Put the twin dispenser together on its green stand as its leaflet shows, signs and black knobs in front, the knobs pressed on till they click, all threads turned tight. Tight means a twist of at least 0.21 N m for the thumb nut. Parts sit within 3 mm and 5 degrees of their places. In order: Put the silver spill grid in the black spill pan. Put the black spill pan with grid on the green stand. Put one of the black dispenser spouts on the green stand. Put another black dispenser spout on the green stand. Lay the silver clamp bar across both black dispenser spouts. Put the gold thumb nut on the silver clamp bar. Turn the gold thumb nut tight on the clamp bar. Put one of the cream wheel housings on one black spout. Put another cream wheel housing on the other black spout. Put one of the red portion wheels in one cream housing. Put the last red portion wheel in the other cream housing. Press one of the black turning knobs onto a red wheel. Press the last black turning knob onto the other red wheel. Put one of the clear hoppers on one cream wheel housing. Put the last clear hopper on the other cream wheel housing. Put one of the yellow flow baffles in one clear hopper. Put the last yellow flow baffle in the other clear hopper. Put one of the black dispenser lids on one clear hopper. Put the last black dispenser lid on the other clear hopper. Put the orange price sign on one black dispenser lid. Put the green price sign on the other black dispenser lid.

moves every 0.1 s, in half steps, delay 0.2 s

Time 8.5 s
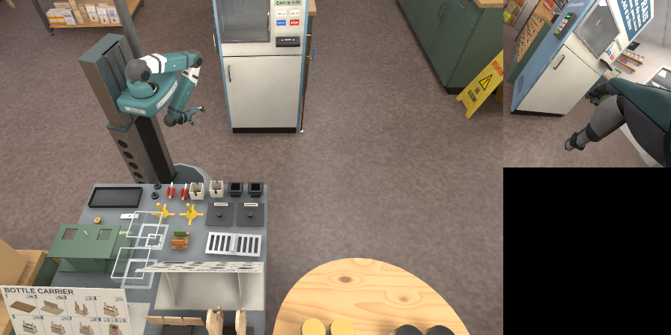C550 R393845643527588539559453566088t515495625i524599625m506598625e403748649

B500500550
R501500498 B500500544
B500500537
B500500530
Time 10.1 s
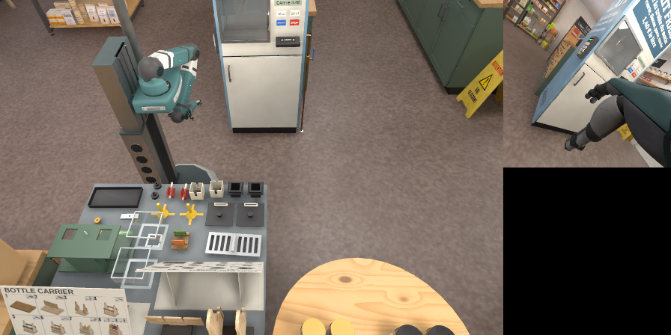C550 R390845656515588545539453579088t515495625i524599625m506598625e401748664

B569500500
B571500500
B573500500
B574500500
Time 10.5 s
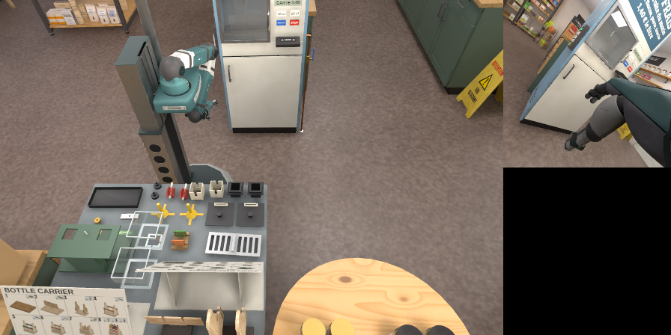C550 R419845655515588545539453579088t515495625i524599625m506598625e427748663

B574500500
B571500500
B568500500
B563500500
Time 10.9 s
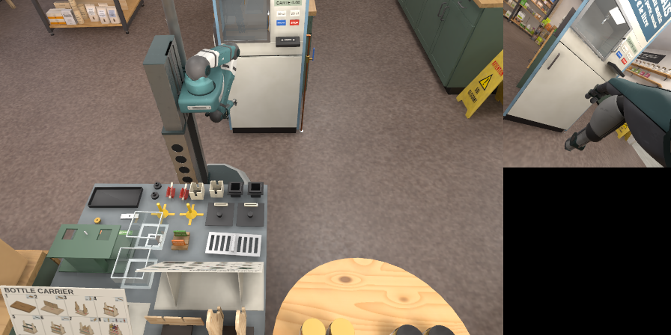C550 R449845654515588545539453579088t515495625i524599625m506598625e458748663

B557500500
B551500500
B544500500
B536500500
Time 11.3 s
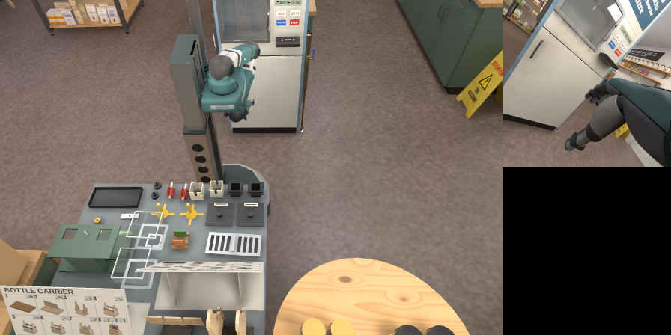C550 R476845653515588545539453579088t515495625i524599625m506598625e484748662

B527500500
B518500500
B509500500
hold
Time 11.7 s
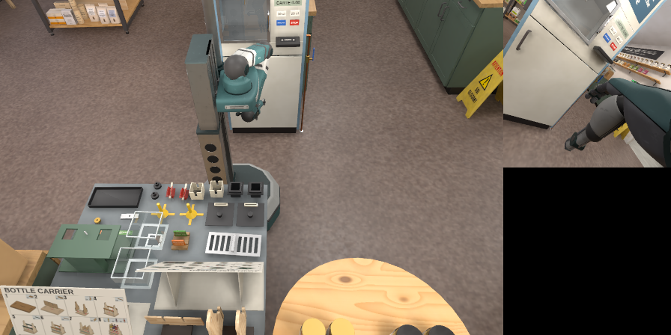C550 R490845653515588545539453579088t515495625i524599625m506598625e499748661

hold
R504500498500502500500
hold
hold
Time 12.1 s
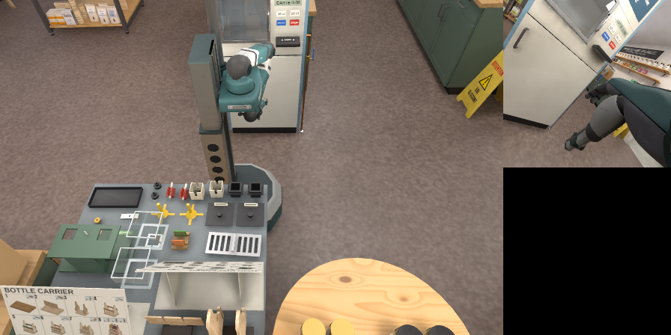C550 R493845653515588545539453579088t515495625i524599625m506598625e502748661

hold
R498498499
hold
hold
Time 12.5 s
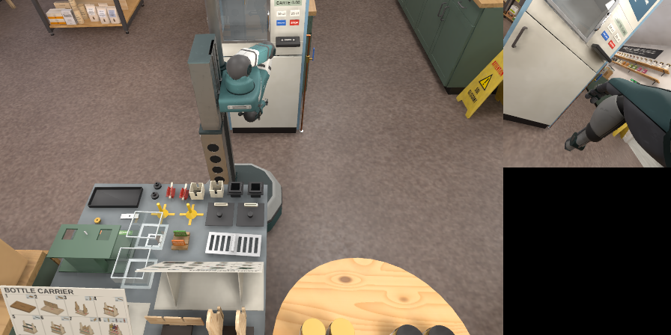C550 R494845653516588545540453579088t515495625i524599625m506598625e502748661

hold
R515514532492500503500
R532528563483502507500
R549530572479506508500
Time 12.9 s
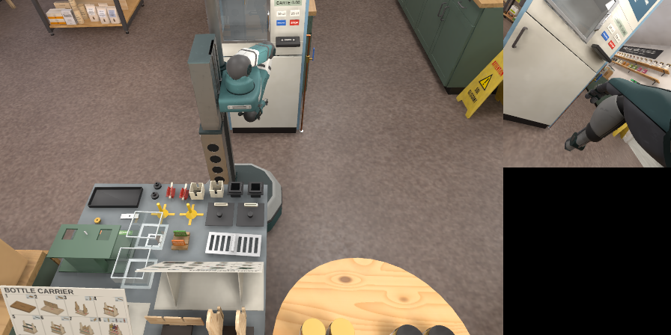C550 R494846653515588544540454579088t515495625i524599625m506598625e502748661

R560520553481512510500
R579502516486522507500
R595486485492530503500
R604478469496534502500
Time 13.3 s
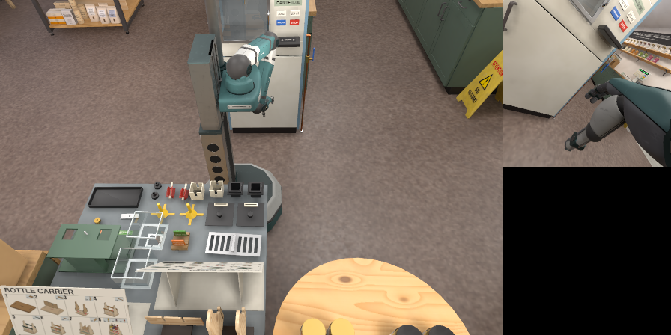C550 R505851665512594532547467582088t515495625i524599625m506598625e506735662

R605476465496534502500
R607476463496532502500
R605476462497530500500
R603476455497530500500
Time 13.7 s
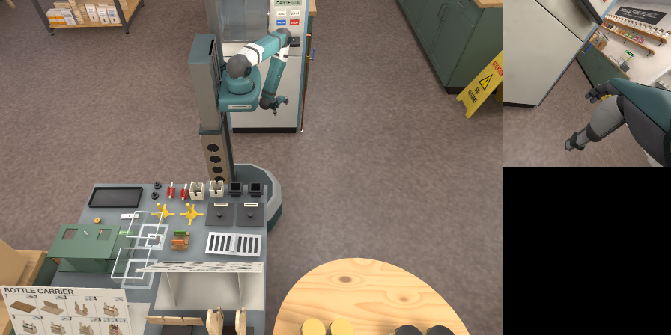C550 R523848660516595526564470571088t515495625i524599625m506598625e523726653

R599476445496530502500
R591476433496530502500
R583476424497530503500
R580476418497530503500
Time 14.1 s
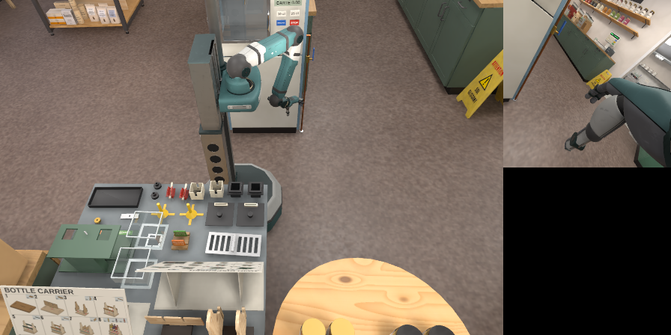C550 R546842650520596519579473555088t515495625i524599625m506598625e536717639

R578476417497530503500
R577476416499530502500
R575476414499528502500
R574476413497526503500
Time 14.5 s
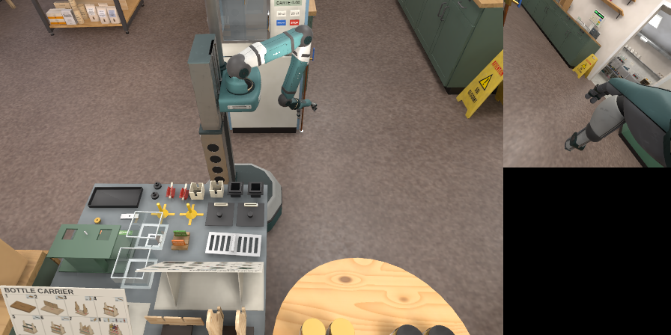C550 R560838636521597514589475539088t515495625i524599625m506598625e545709623

R571476410497526503500
R560476404497526503500
R547478398497526503500
R537478391499528502500
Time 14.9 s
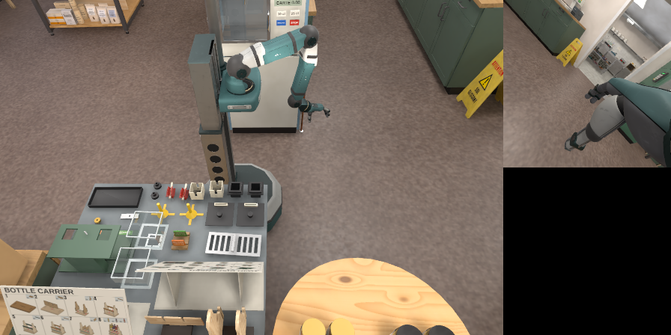C550 R577833616521597508596478519088t515495625i524599625m506598625e549701607

R531478389499528502500
R525480389497526503500
R527480388497526503500
R527480388500526503500
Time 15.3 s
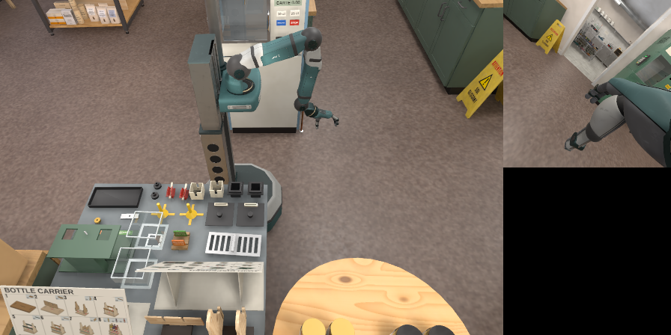C550 R584828595520598504598480500088t515495625i524599625m506598625e550695591

R527478388500526503500
R524478388499524504500
R518478385499524504500
R505480385500524503500
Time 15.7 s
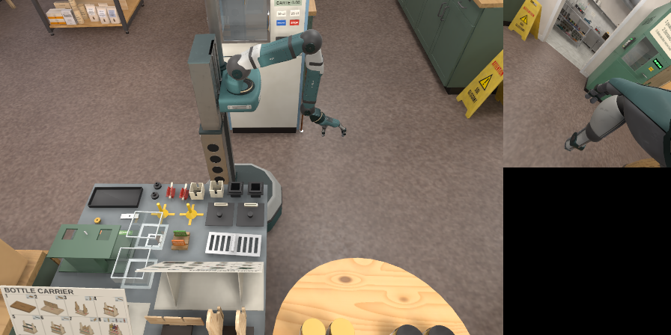C550 R590824572518598500597482482088t515495625i524599625m506598625e547690576

R493482387499524502500
R481484388499524502500
R474484387500524503500
R471484387500524503500
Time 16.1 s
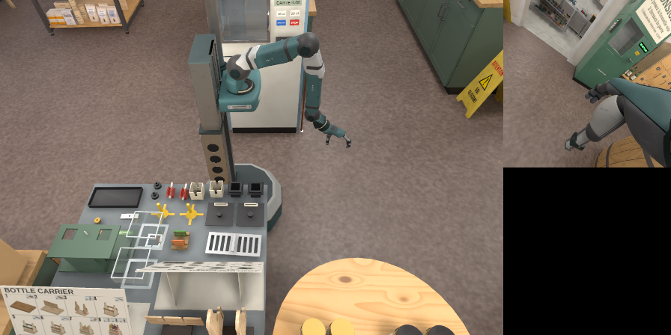C550 R591821552516599497593484468088t515495625i524599625m506598625e543686563

R470486389500524503500
R470486389500524503500
R469484387500524503500
R470484386500522503500
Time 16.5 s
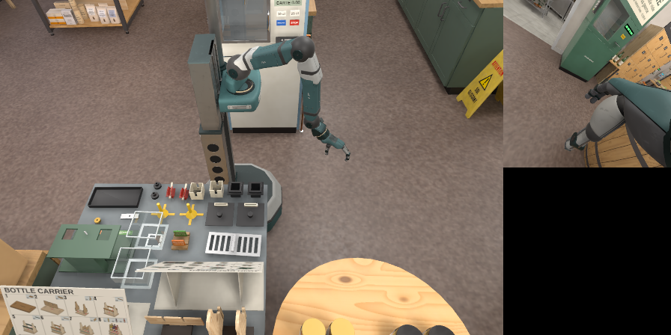C550 R585817527513599495585486450088t515495625i524599625m506598625e536683551

R467484389500522503500
R460486391500522503500
R451486395500522503500
R437488402500522503500
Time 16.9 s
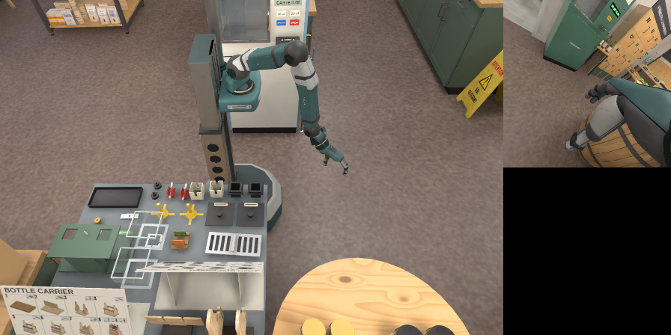C550 R579814505511599494577488437088t515495625i524599625m506598625e529681541

R429490408502522501500
R424492414502524501500
R422492413502522501500
R421492414502522504500
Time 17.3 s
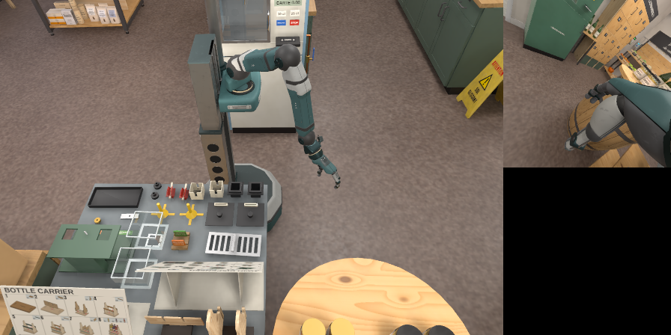C550 R566812486508599494565490425088t515495625i524599625m506598625e520680533

R424492420502520504500
R450496448502514501500
R477498477
hold
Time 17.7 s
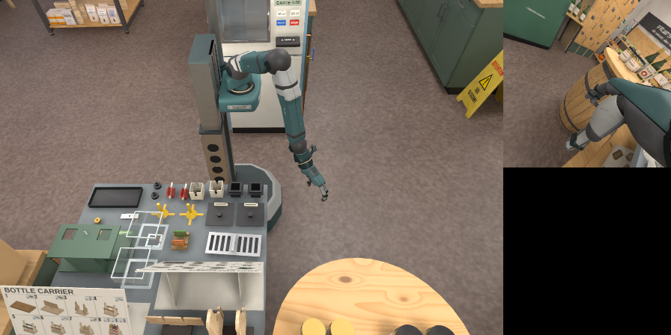C550 R552810469505600494554492416088t515495625i524599625m506598625e511680526

hold
hold
hold
R470498468500508500500
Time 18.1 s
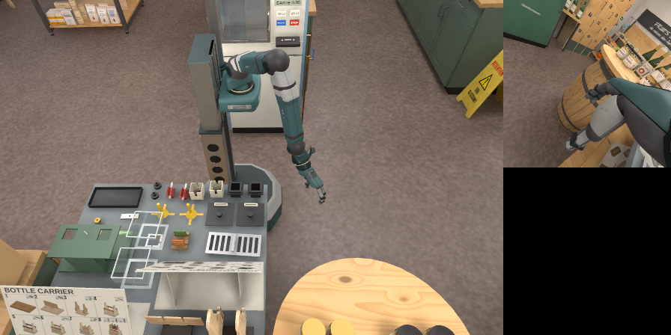C550 R550810468505600494553492415088t515495625i524599625m506598625e509680524

R441494434502516501500
R424492417502520501500
R421492417502520501500
R414492425502520501500
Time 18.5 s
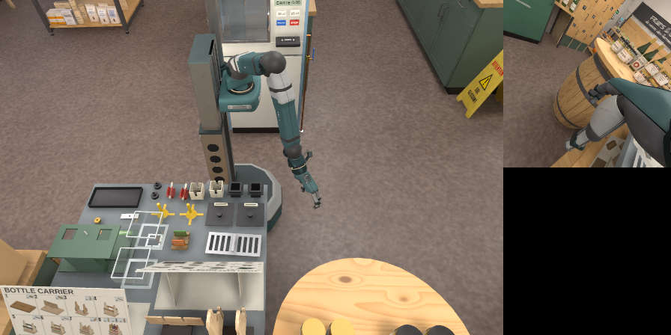C550 R543809460504600494546493412088t515495625i524599625m506598625e506680522

R408494432502520501500
R399496443502520501500
R394498454502520501500
R391498460502520501500
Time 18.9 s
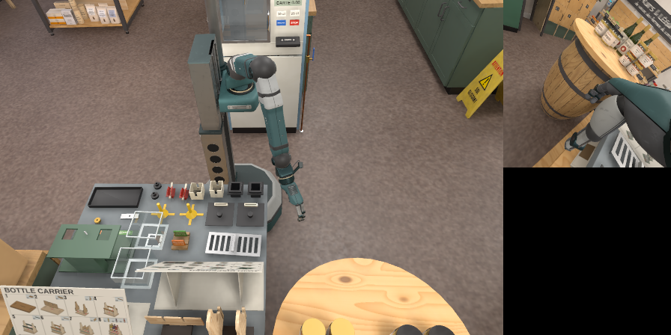C550 R525808445503600495533495406088t515495625i524599625m506598625e496682517

R388498460502520501500
R388498460502522501500
R390498462503520500500
R390498462502520501500
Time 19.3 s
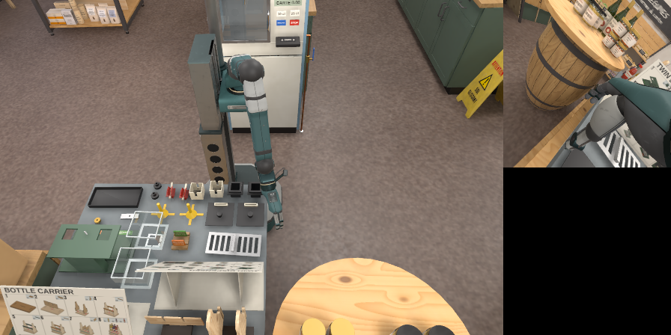C550 R506808438502600496521496402088t515495625i524599625m506598625e486682513

R390498462503520503500
R388496460502520501500
R390496462502518501500
R391498463502518501500
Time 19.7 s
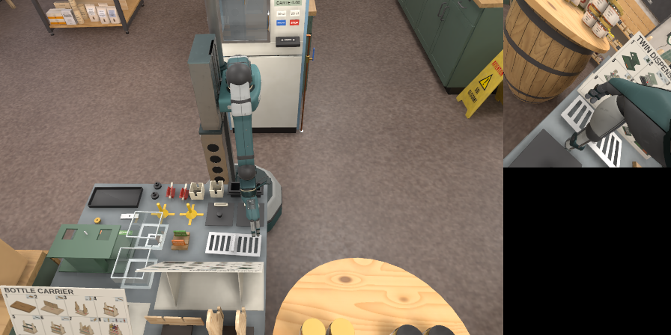C550 R482808429501600498504498400088t515495625i524599625m506598625e475684510

R396498464503518500500
R432498477
R470500492
R494500500499500502500
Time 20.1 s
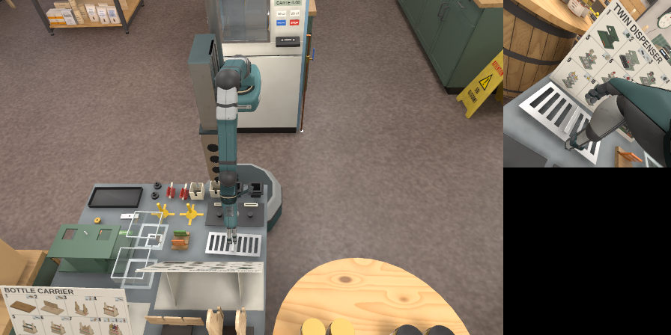C550 R461807421501600500491500400088t515495625i524599625m506598625e465688509

hold
hold
hold
hold
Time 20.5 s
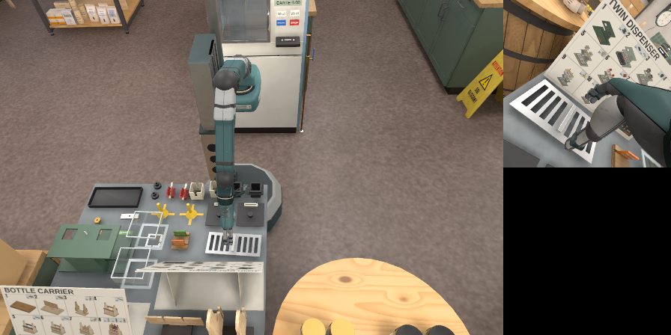C550 R459807421500600500491500400088t515495625i524599625m506598625e463689508

R506536487
R511568475500498500500
R510560480
hold
hold
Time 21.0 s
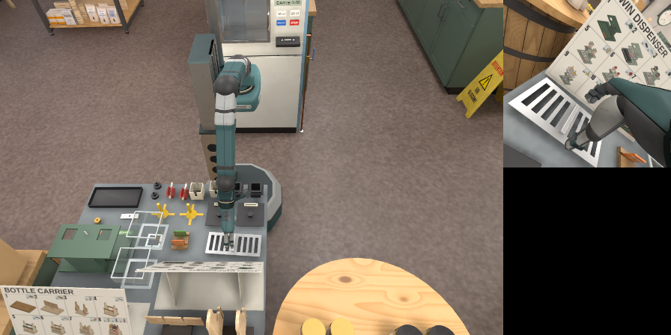C550 R460814419500600500492500400088t515495625i524599625m506598625e463695506

hold
hold
hold
hold
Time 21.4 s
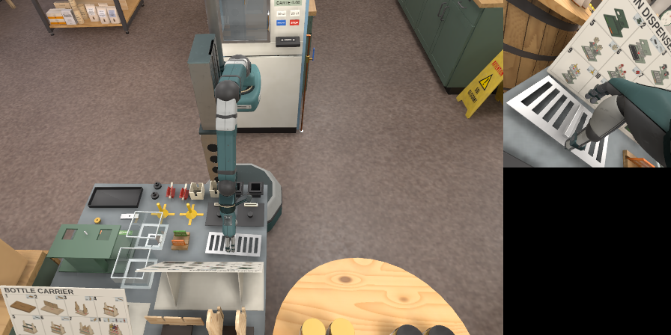C550 R461817418500600500492500400088t515495625i524599625m506598625e463698505

R500518500500502500500
R500538497
R500540497
R500528500
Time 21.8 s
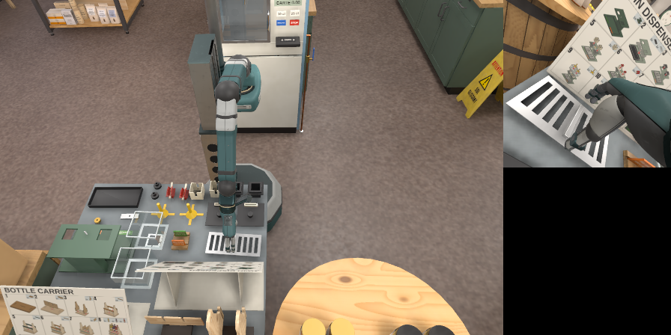C550 R461817417500600500492500400088t515495625i524599625m506598625e463699504

R500514503
hold
hold
R500500500500500500500t500504500i500495500m500495500
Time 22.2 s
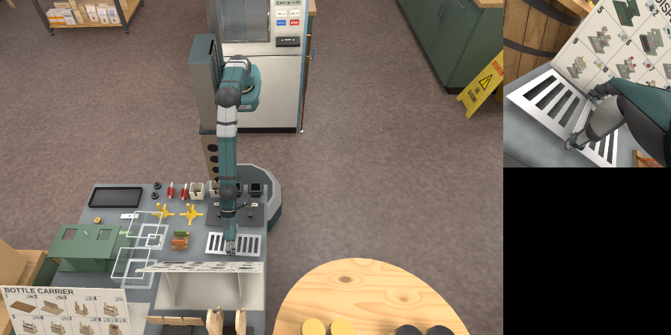C550 R461824417501600500492500400088t515495625i524599625m506598625e463704503

hold
Rt500504500i500495500m500495500
Rt500504500i500495500m500495500
Rt500504500i500495500m500495500
Rt500499500i500499500m501500500
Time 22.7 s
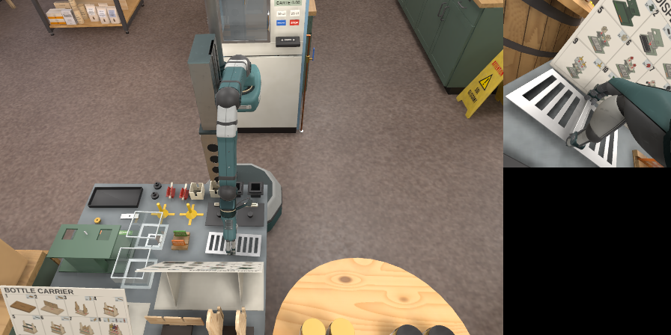C550 R461824417501600500492500400077t515500625i524593625m506593625e463704503

Rt500506501i500498501m500498500
Rt500513501i500495501m500495500
Rt500517501i499493501m500493500
Ri499493500
Rt501515500i499493500m500493499
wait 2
R502470504
R505442512
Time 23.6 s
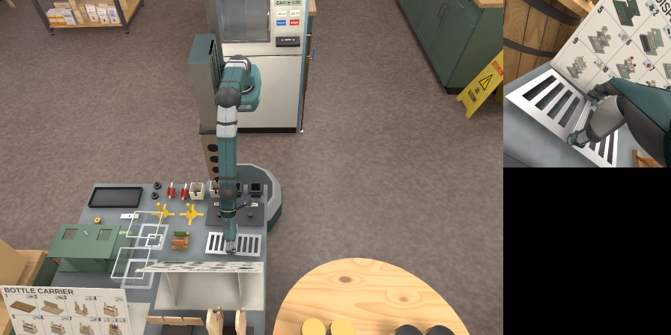C550 R461824417501600500492500400073t515502625i524591626m505590625e463704503

R510434543t501516500i498488500m501496500
R515448580500498500500i497486500
R519458599
R521464606502496501500
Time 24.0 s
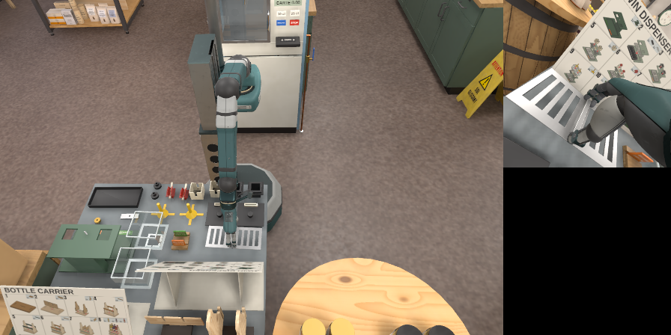C550 R462815423501600500492500400070t515504625i525592625m505586625e464695506

R523466610502496501500
R521468612502496501500
R521468612502496501500
R523468610502494501500t500514499i498492500m502492500
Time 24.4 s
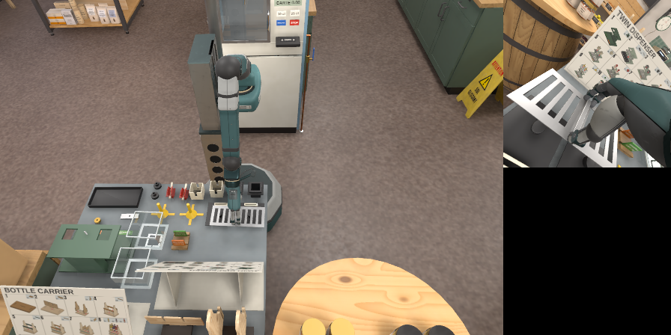C550 R466807445500600499494499400066t516506625i525588625m504586625e466678514

R523468610502494501500m502491499
R521470604t500513498i498492499m502491499
R513480567503498500500t500514498i498490499m502490499
R506492527t500514498i498489499m502490499
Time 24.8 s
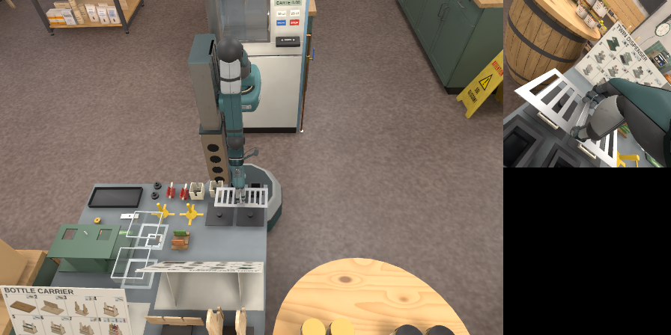C550 R470801465500600499498499400054t516514625i525583626m504583625e468666523

Rt501514498i498490499m502491499
Rt501513498i498490499m502491499
R500500500t500509498i499492499m501493499
Rt500505499i499494500m500494500
